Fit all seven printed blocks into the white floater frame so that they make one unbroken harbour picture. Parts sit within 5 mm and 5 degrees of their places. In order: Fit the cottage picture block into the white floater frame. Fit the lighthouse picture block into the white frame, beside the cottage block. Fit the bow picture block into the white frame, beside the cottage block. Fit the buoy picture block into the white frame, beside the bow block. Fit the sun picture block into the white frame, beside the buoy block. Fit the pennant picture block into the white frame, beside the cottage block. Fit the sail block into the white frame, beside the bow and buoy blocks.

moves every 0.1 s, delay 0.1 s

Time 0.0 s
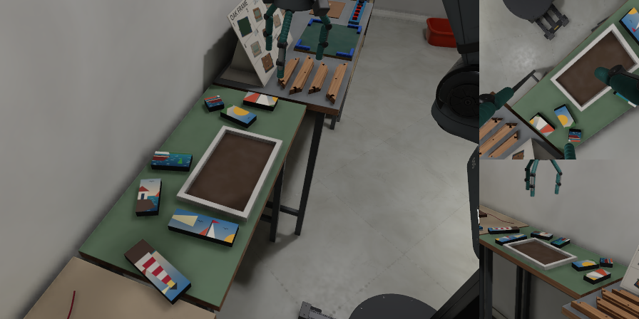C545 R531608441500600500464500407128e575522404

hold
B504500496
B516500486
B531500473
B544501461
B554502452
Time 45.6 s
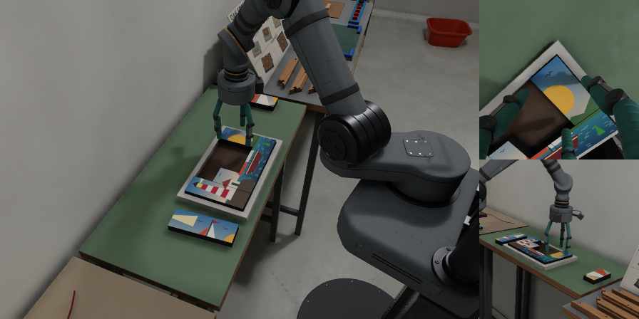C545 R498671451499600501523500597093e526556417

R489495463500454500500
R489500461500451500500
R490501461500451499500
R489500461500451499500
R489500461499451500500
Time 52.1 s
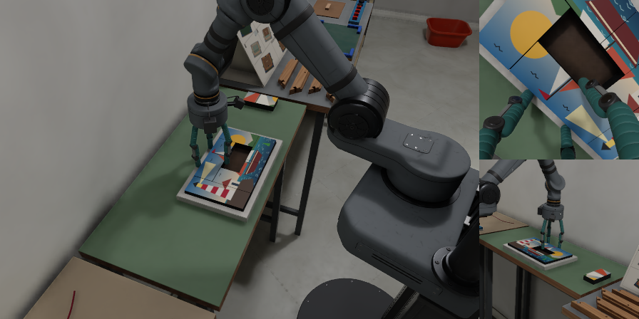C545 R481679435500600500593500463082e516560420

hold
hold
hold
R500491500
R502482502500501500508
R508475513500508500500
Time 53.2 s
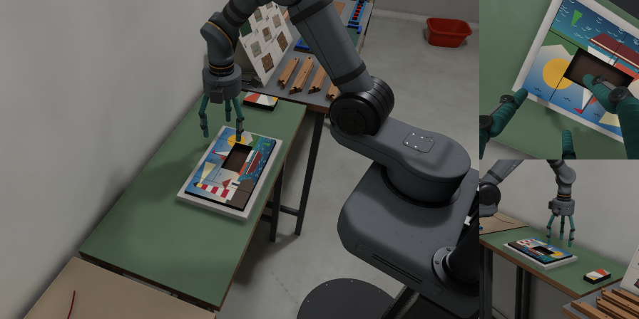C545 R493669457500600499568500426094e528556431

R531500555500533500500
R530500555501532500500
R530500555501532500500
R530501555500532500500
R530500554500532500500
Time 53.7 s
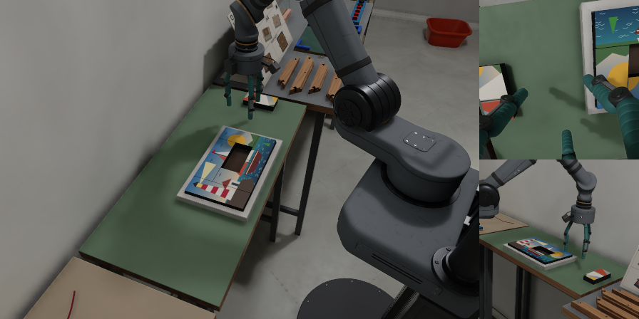C545 R509669486499600499513499401094e538562448

R529500554501532499500
R526502549501529499500
R522505541501524500500
R514510526501515500500
R507513512501507500500
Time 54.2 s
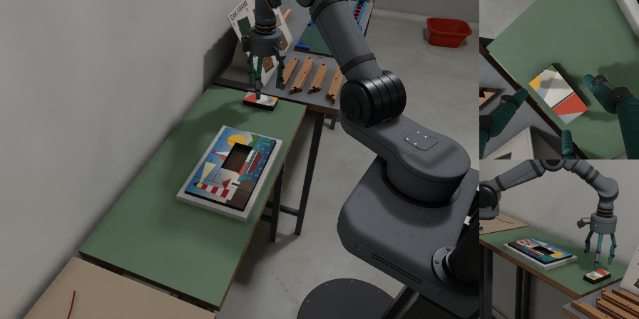C545 R522671510500600499466499406094e545572463

R501509504
hold
hold
hold
R497505501
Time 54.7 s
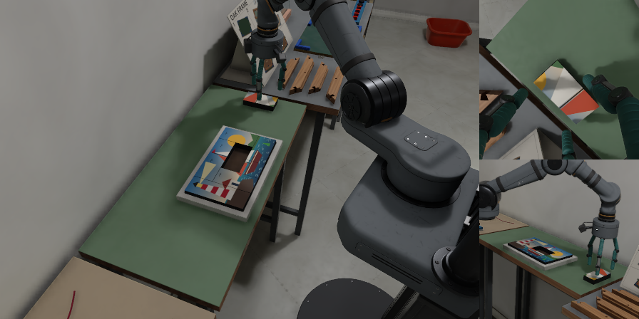C545 R522673511500600500464500407094e545574464

R495511502501500500500
R495514502
R496512501
R498509501
R499506500
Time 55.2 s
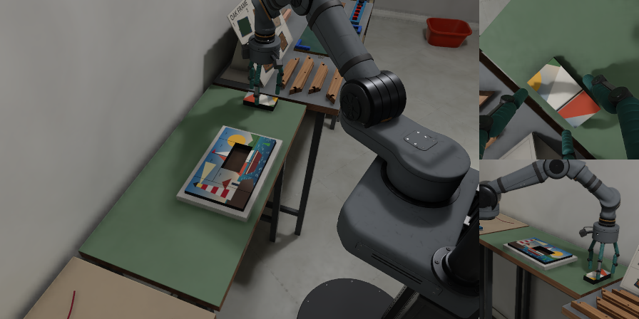C545 R520679512500600500464500407094e543578465

R500503500
R500502500
hold
hold
R500500500500500500481
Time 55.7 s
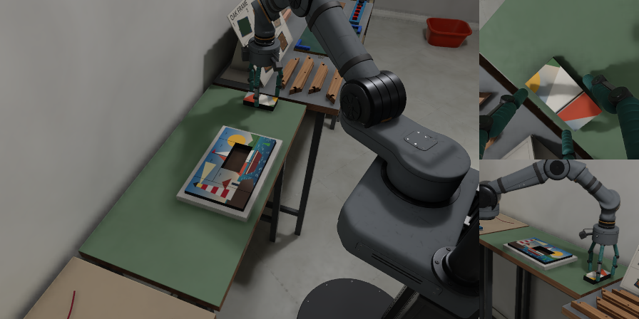C545 R520680512500600500464500407094e543578465

hold
hold
hold
hold
R500500500500500500494
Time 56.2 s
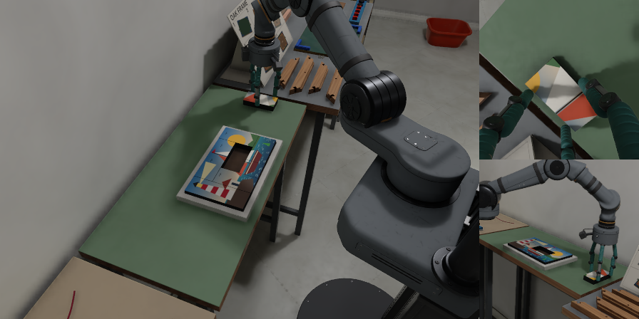C545 R520680512500600500464500407078e543578465

hold
hold
R500492500
R499483499500499500500
R497471492500495500500
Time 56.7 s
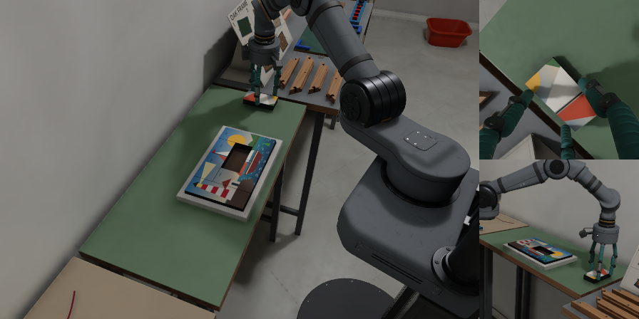C545 R520677512500600501465500406077e544576464

R495466482500490500500
R489474465500480500500
R484488450500471500500
R481497443500466499500
R481499442499466499500
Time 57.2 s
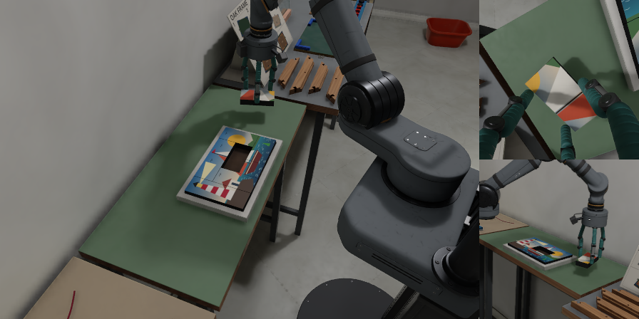C545 R514667492499600502505502400077e542560449

R482500443499466499500
R482500443499466499500
R481500442499466499500
R481500442499467499500
R482500443499467499500e487490466
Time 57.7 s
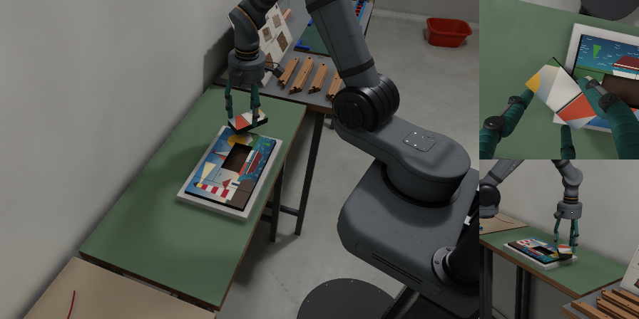C545 R504667461499600502564502423077e536552432

R482500444499467500500
R484502450499470500500
R487504459499476499500
R492509475499485500500
R496513488499493500500
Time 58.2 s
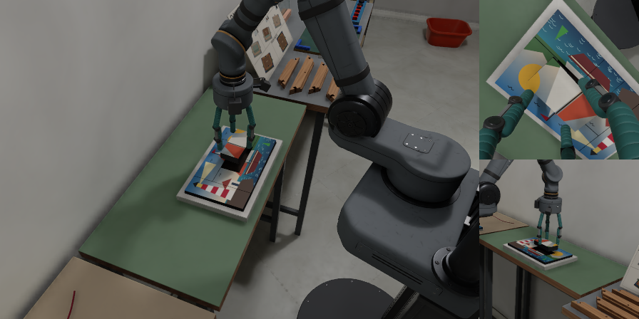C545 R497669437500600501592501462077e530549418

R499509497
R500503500500500500500
hold
hold
R501501500
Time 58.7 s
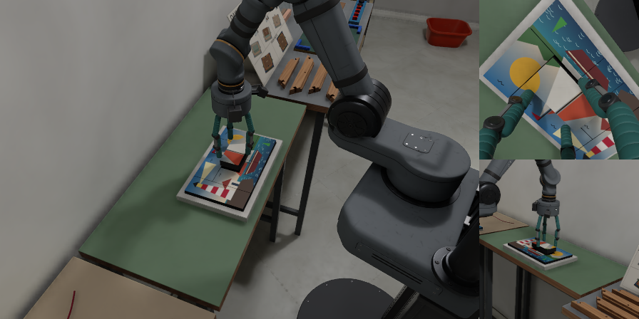C545 R496671436499600501593501464077e528551419

R502504500
R502507499
R501509499
R500509500
R500509500
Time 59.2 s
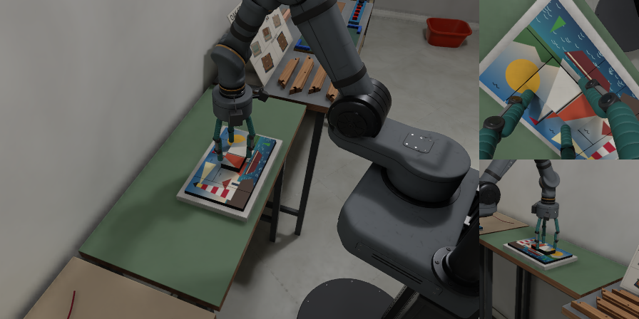C545 R497675436500600501593501464077e526552420

R500507500
R500505500
hold
R500501500
hold
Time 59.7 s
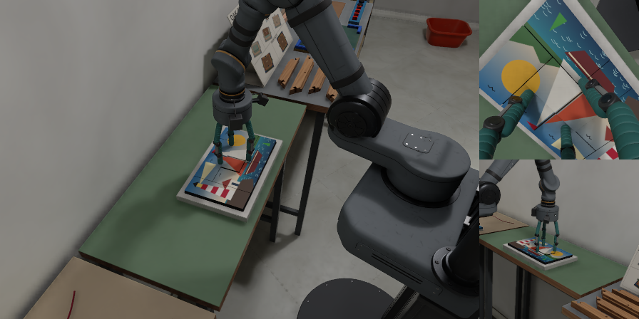C545 R497677436500600501593501464077e524553421

hold
hold
R500500500499500501510
R500500500499500501508
R500500500500500500500
R500500500
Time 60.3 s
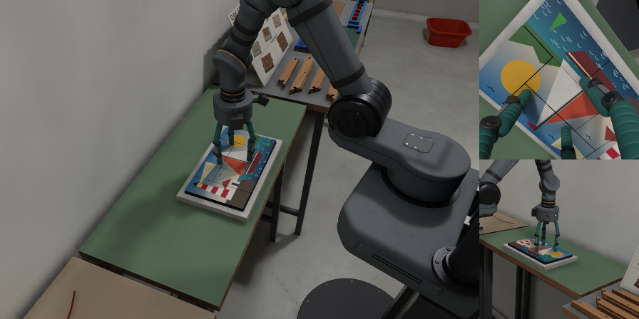C545 R497677436499600500593501464085e525553421

R500496500
R500489500
R501477500500500500540
R503465499500500500540
R505456498500500499540
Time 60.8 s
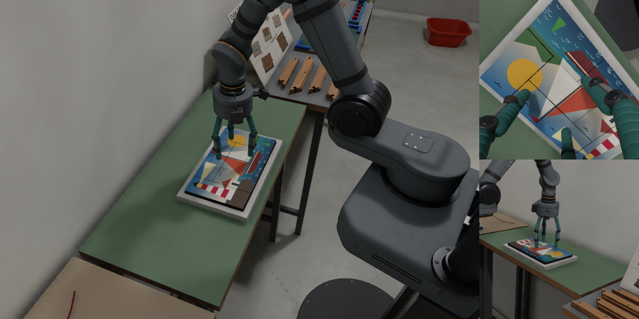C545 R497668436499600500593501464093e531549418

R507454497500500499535
R507460497
R505472498
R503484499
hold
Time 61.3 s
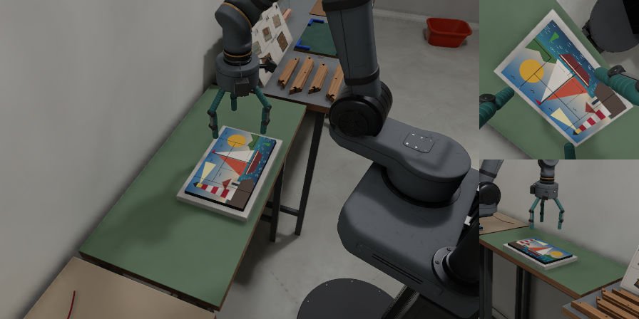C545 R501650435499600501593501464128e543542411

R500499500
hold
hold
hold
hold
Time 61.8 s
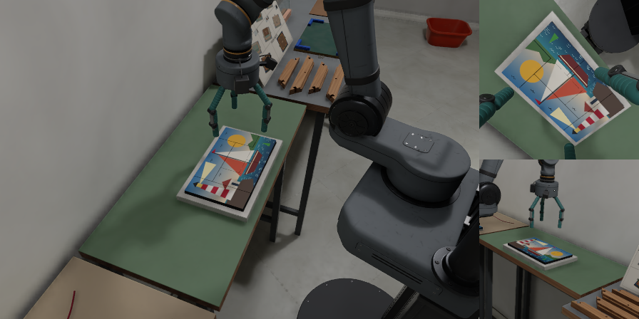C545 R501650435500600500593500464128e543542411

hold
hold
hold
hold
hold
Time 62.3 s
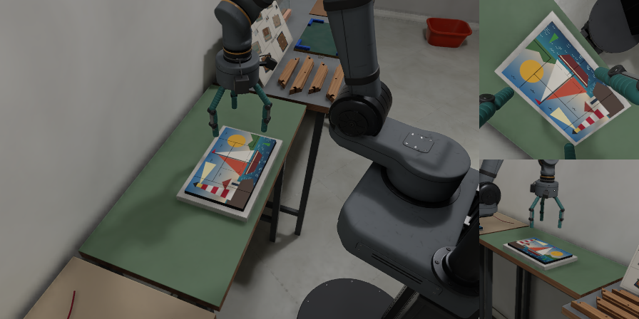C545 R501650435500600500593500464128e543542411

done
